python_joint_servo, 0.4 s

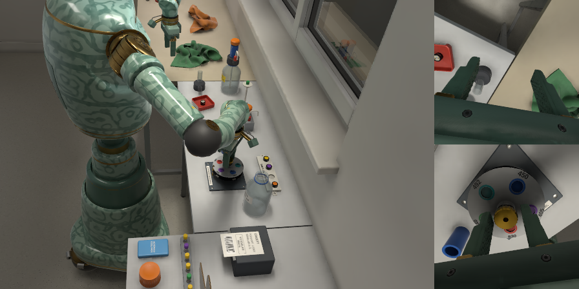R joints 57 72 -82 120 -140 84 76, 342 -333 82, 1 1 -100, -75 -66 -1, 38. L joints 106 69 -117 137 -126 91 -139, 320 279 197, 0 1 -100, 0 100 1, 70. Torso joints 385. Camera -139 -1187 1004, 34 67 -66, 92 -38 8
right.servo_j([0.991, 1.256, -1.431, 2.100, -2.441, 1.474, 1.331])
right.gripper.move(0.038)
left.servo_j([1.856, 1.205, -2.039, 2.384, -2.206, 1.589, -2.430])
left.gripper.move(0.070)
torso.move(0.385)

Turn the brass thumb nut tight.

right.servo_j([1.085, 1.254, -1.543, 2.100, -2.427, 1.441, 0.467])
left.servo_j([1.853, 1.204, -2.040, 2.382, -2.207, 1.587, -2.429])
torso.move(0.386)
